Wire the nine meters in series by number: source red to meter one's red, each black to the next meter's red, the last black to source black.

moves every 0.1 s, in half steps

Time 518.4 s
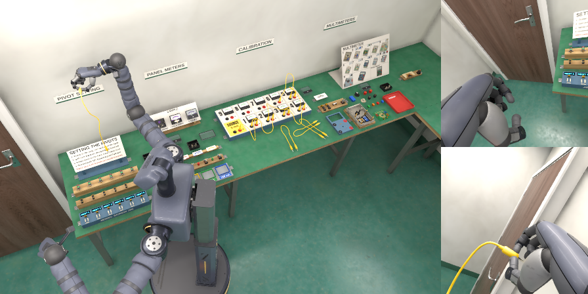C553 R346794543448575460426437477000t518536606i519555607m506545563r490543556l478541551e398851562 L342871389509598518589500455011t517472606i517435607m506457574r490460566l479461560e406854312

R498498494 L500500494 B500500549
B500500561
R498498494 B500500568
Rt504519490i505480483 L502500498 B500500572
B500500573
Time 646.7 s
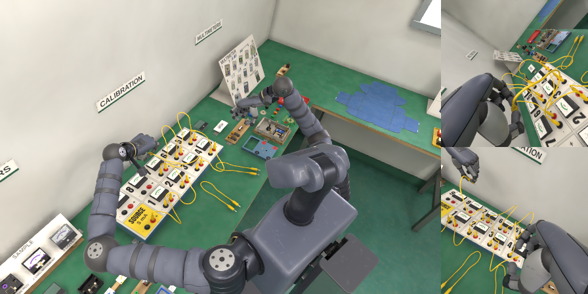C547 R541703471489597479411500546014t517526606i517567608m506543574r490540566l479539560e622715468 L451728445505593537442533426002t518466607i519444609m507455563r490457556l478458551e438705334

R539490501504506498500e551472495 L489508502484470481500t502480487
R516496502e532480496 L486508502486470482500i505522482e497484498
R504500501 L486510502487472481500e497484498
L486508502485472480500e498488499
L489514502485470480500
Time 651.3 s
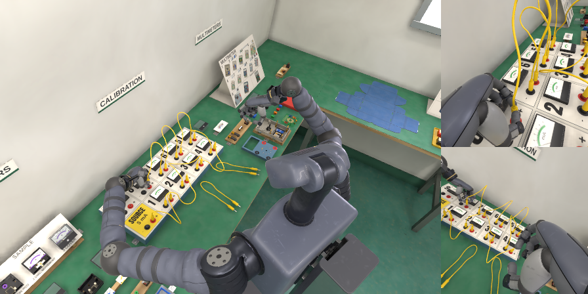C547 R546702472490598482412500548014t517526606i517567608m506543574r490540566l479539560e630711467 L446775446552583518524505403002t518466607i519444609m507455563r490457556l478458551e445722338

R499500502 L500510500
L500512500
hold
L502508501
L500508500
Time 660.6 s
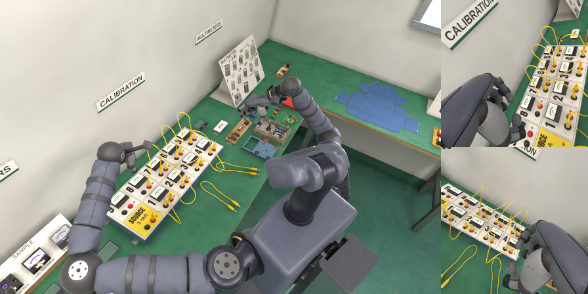C547 R546702472490598482412500548014t517526606i517567608m506543574r490540566l479539560e630711467 L443713416520598507529501404011t517471606i517434607m506456574r490460566l479461560e436686314

L533456406
L530458411498500499500
L527462418499498502500
L521470436
L516480457
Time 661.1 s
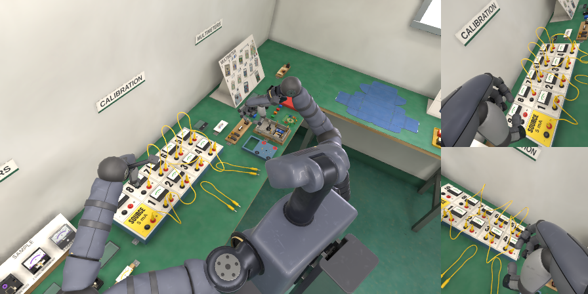C547 R546702472490598482412500548014t517526606i517567608m506543574r490540566l479539560e630711467 L450703396519598507530501405011t517471606i517434607m506456574r490460566l479461560e440684295

L507490480
hold
hold
hold
R504514501500502500500
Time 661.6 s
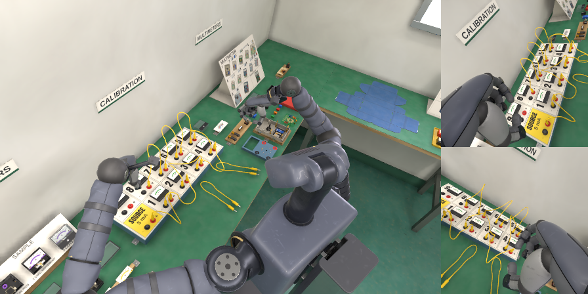C547 R546702472490598482412500548014t517526606i517567608m506543574r490540566l479539560e630711467 L451702394519598506530500404011t517471606i517434607m506456574r490460566l479461560e440684293

R511532505501506498500
R520556510504512498500
R525576513505516496500
R528590515505518496500
R530596517506518495500
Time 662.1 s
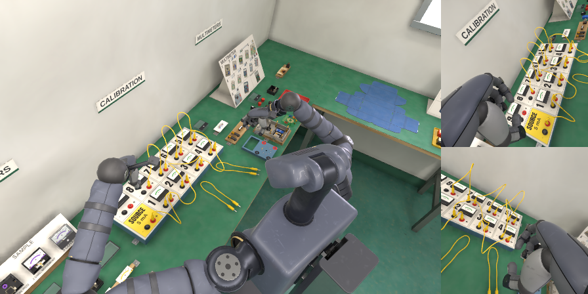C547 R552721475491599487419500559014t517526606i517567608m506543574r490540566l479539560e642715461 L451702394520598506530500404011t517471606i517434607m506456574r490460566l479461560e440684293

R530598517505518493500
R530598517505520493500
R530596517506520495500
R530596517506518495500
R530596517506518495500
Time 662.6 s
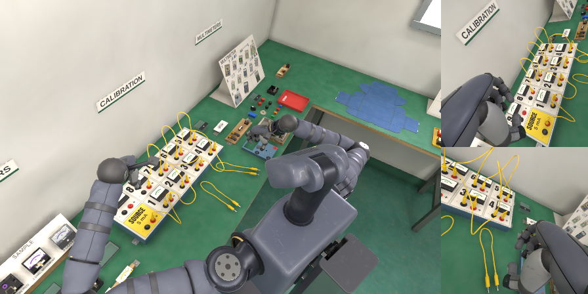C547 R560747480494600493431501572014t517526606i517567608m506543574r490540566l479539560e657715451 L451702394520598506530500404011t517471606i517434607m506456574r490460566l479461560e440684293

R532598518506520495500
R530598517506520495500
R530596517506520495500
R528592515505518496500
R527586514505518496500
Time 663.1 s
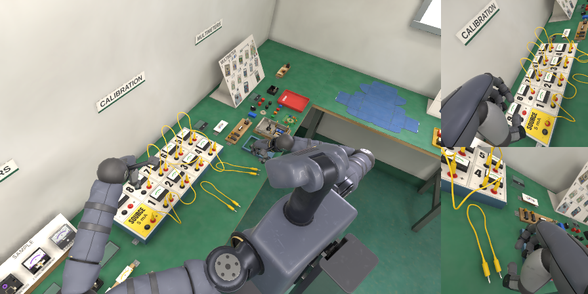C547 R568772485498600498445500583014t517526606i517567608m506543574r490540566l479539560e661718445 L451702394519598506530500404011t517471606i517434607m506456574r490460566l479461560e440684293

R521566512503514495500
R514542508502508497500
R507520505
hold
hold
hold
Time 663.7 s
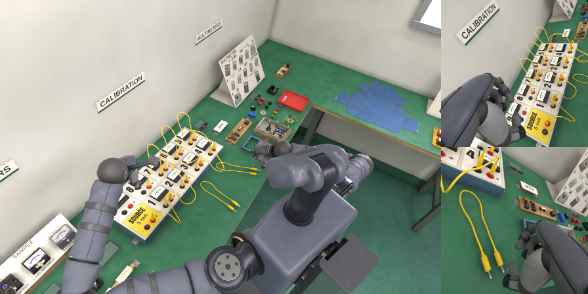C547 R571780486499600500449500586014t517526606i517567608m506543574r490540566l479539560e661723443 L451702394519598506530500404011t517471606i517434607m506456574r490460566l479461560e440684293

hold
R500512500
R499528502
R499544502501500498500
R499552502501498498500
R502546501
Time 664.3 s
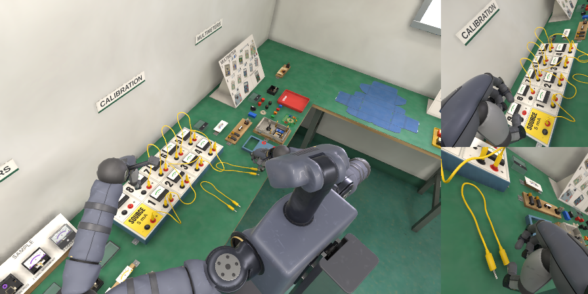C547 R570789487500600500448500586014t517526606i517567608m506543574r490540566l479539560e659728441 L451702394519598506530500404011t517471606i517434607m506456574r490460566l479461560e440684293

R502534501
R500526500
R498520499
R500516500
R500512500
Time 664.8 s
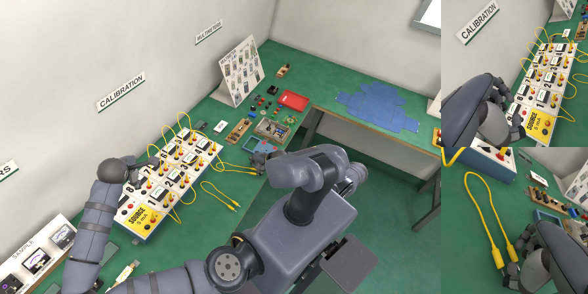C547 R570795487500600500448500585014t517526606i517567608m506543574r490540566l479539560e658732439 L451702394519598506530500404011t517471606i517434607m506456574r490460566l479461560e440684293

hold
hold
Rt500504500i500496500
Rt500505500
Ri500495500
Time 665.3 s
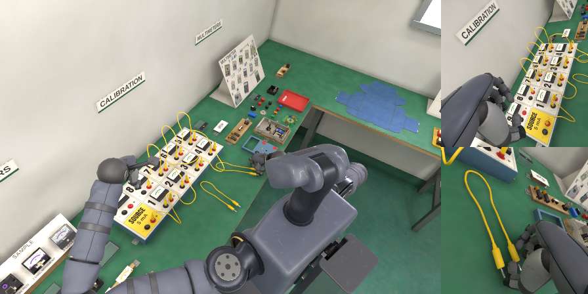C547 R570796487500600500448500586010t517529606i518564607m506543574r490540566l479539560e658732439 L451702394519598506530500404011t517471606i517434607m506456574r490460566l479461560e440684293

Ri500495500
Rt500502500
Ri500495500
Rt501502498i501497498
Rt501510494i502489494m500500498r500501498l500500498
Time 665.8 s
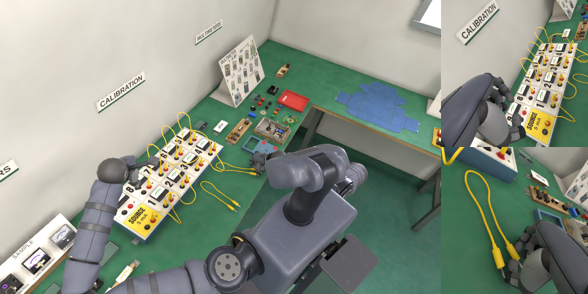C547 R570796487500600500448500586005t517532606i518560608m506543574r490540566l479539560e658732439 L451702394519598506530500404011t517471606i517434607m506456574r490460566l479461560e440684293

Rt503518490i504483489m501500497r500500497
Rt502518490i503484490m501500497l501500497
Rt503519490i504483490m500500497r500500497
Rt503519489m500500497r500500497l501501498
Rt503519489i504482489m500500497l501500498
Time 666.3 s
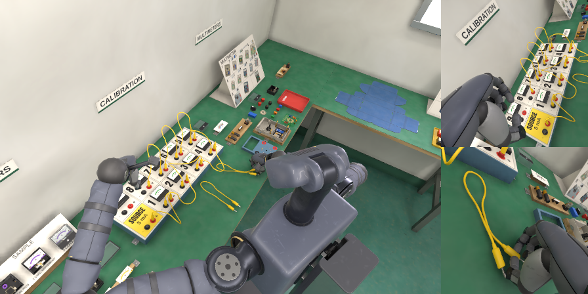C547 R570796487500600500448500586000t518536604i519557606m506543569r490540562l479540556e658732439 L451702394519598506530500404011t517471606i517434607m506456574r490460566l479461560e440684293

Ri504482488m500500497r500500497l500500498
Rt502518489m500500497l500500498
hold
Rm500500497r500501497l500501498
hold
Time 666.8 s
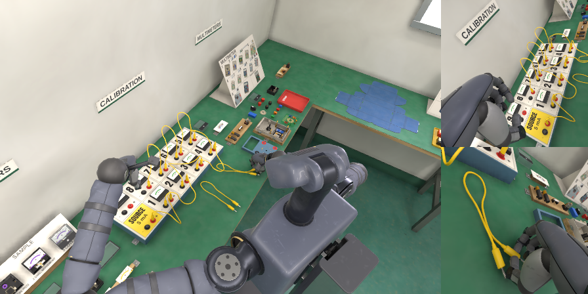C547 R570796487500600500448500586000t518537605i519557607m507543565r490540559l479540553e658732439 L451702394519598506530500404011t517471606i517434607m506456574r490460566l479461560e440684293

hold
Ri504481487m500501499r500501499l500501498
Re498516486
Re495534472
Rm500501499r499501499e493544465
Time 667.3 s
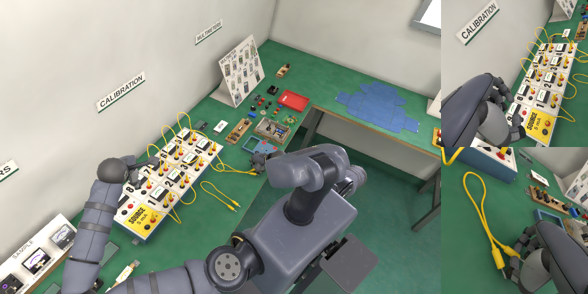C547 R570796487500600500448500586000t518537605i519557607m507544563r490542557l478542551e658736436 L451702394519598506530500404011t517471606i517434607m506456574r490460566l479461560e440684293

Re490546463 Le501494498
R501500498e489536470
R503496500e494516484
R502486501
R500470500
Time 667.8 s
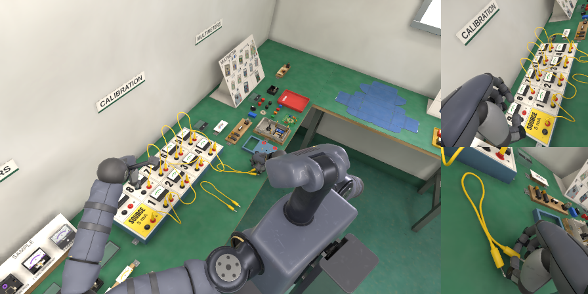C547 R571795487500600500448500586000t517537605i519557607m506545562r490542556l478542551e656742430 L451702394519598506530500404011t517471606i517434607m506456574r490460566l479461560e441683293

R497450500502498501500
R500426500502496504500
R500406500503496507500
R501394498503496507500
R501390498503494507500
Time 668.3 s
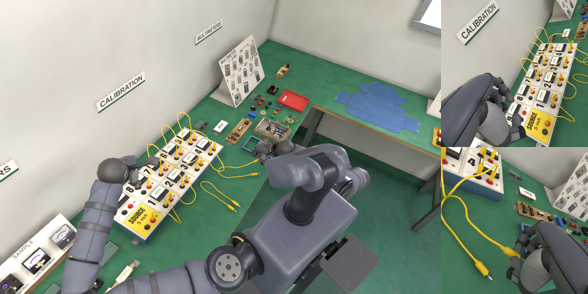C547 R570774487496600502446496584000t517537605i519557607m506545562r490542556l478542551e661733435 L451702394519598506530500404011t517471606i517434607m506456574r490460566l479461560e441683293

R500388500503492507500
R496390499503492507500
R488390496505492511500
R482390494506490512500
R477392494505488513500
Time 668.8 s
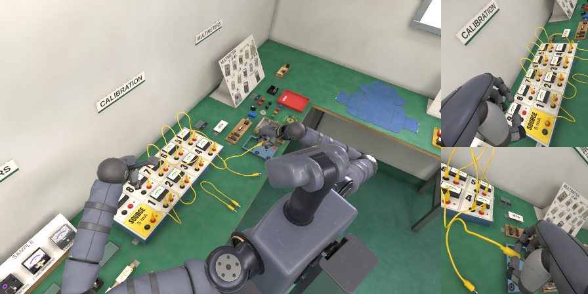C547 R568745486488599506440488579000t517537605i519557607m506545562r490542556l478542551e664720441 L451702394519598506530500404011t517471606i517434607m506456574r490460566l479461560e441683293

R475392494507486515500
R475392494507486515500
R475392494507488515500
R474394496507488515500
R472394495507488515500
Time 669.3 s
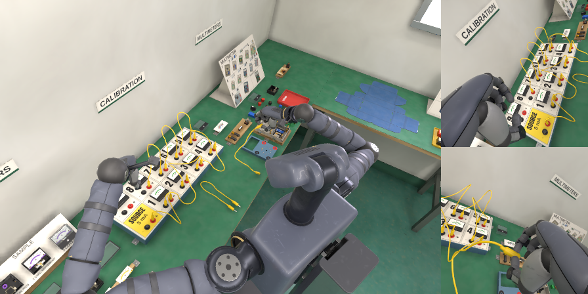C547 R561716485474596510434475571000t517537605i519557607m506545562r490542556l478542551e662709448 L451702394519598506530500404011t517471606i517434607m506456574r490460566l479461560e441683293

R472396495507488515500t504518490i504481486r500501500e479468529
R467400494506488516500e459502537
R457404491506486516500e432520550
R447406489507486515500
R435412488508488513500
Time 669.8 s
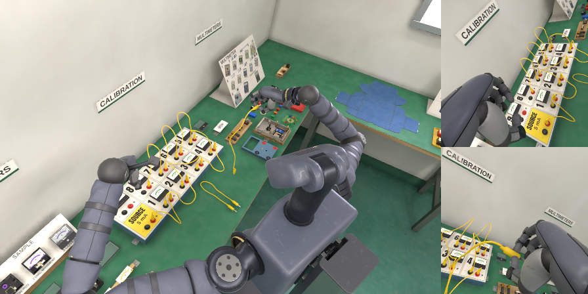C547 R552692483462592511430464562000t517537605i519556607m506545562r490543556l478542551e648707460 L451702394519598506530500404011t517471606i517434607m506456574r490460566l479461560e440684293

R429416486508488516500
R426418484508488516500
R426418484507488515500
R426420484507488515500
R424424485507490515500
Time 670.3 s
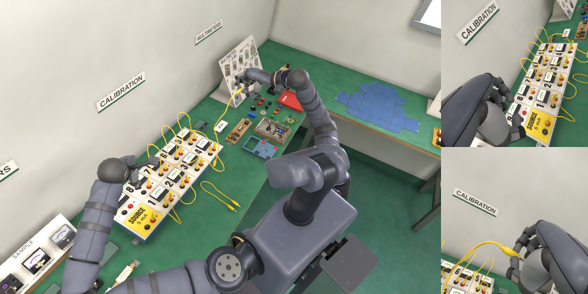C547 R530668479448585512429450550000t517537605i519556607m506545562r490543556l478542551e621703471 L451702394519598506530500404011t517471606i517434607m506456574r490460566l479461560e441683293

R420426484506492512500
R417430482504492508500
R414432483504494508500
R412434481504496508500
R412434481503496507500
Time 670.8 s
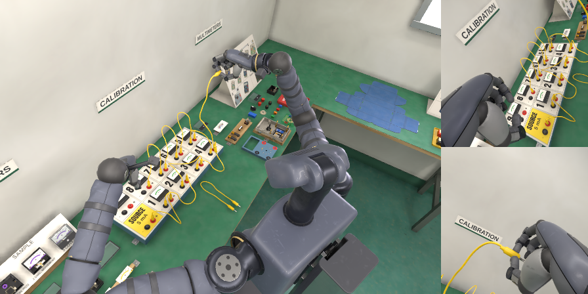C547 R507649474441580511430443543000t517537605i519556607m506545562r490543556l478542551e597691473 L451702394519598506530500404011t517471606i517434607m506456574r490460566l479461560e440683293

R412434481503496507500
R414434483503496507500
R414436483503496507500
R417440485503496507500
R429446486503496507500
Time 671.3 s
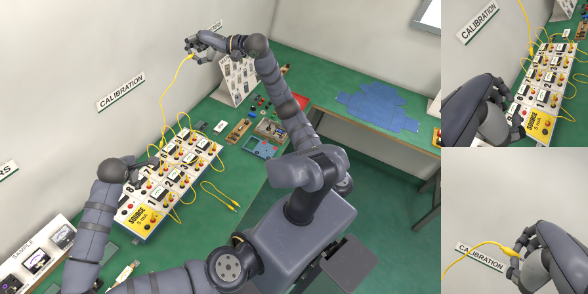C547 R484632470437577510431439539000t517537605i519556607m506545562r490543556l478542551e576676466 L451702394519598506530500404011t517471606i517434607m506456574r490460566l479461560e440683293

R448460490
R469476495502500504500
R488488499
hold
hold
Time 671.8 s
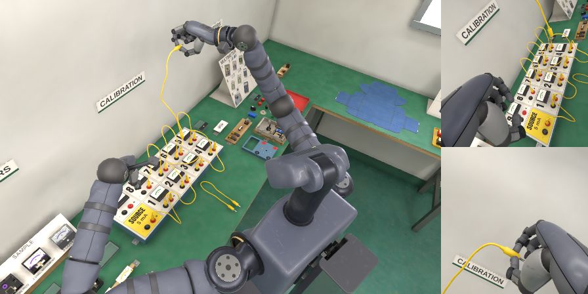C547 R476626468435576511432437538000t517537605i519556607m506545562r490543556l478542551e570670462 L451702394519598506530500404011t517471606i517434607m506456574r490460566l479461560e440683293

hold
hold
hold
B500500503
B500500516
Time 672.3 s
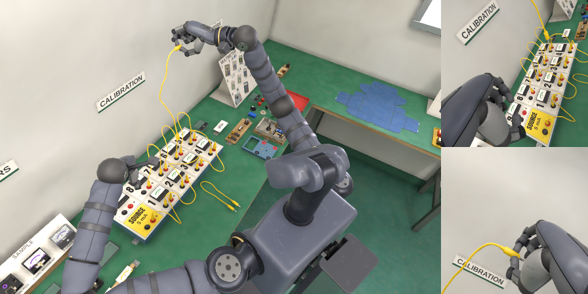C547 R476626468435575511432437538000t517537605i519556607m506545562r490543556l478542551e569671462 L451702394519598506530500405011t517471606i517434607m506456574r490460566l479461560e441683293

B500500534
R495500494 L498500496 B500500549
Rt505518490i505481485 L496500492 B500500552
B500500544
B500500526
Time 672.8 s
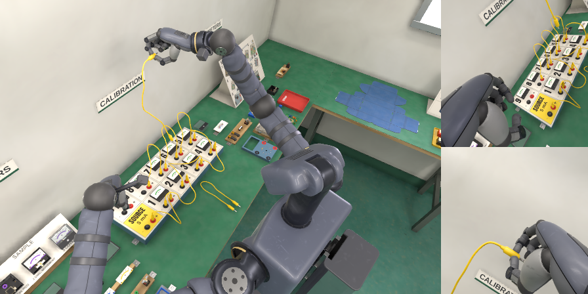C547 R458626452434576501428437528000t518537605i519556607m506545562r490543556l478542551e551671460 L444702376518598509543500410011t517471606i517434607m506456574r490460566l479461560e450684273

L505498506
R509500511 L506498509
L503500507
hold
hold
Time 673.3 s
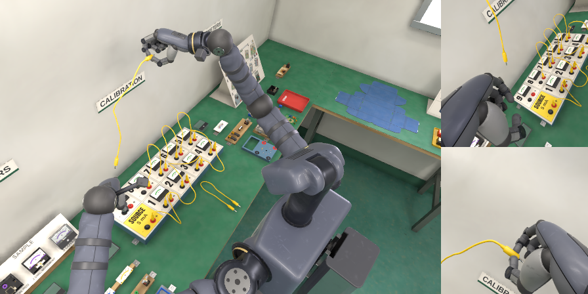C547 R456626450434575500427437526000t519536605i519556607m506545562r490543556l478542551e549671460 L444702373518598509545500411011t517471606i517434607m506456574r490460566l479461560e451684271

L500500497
hold
hold
hold
hold
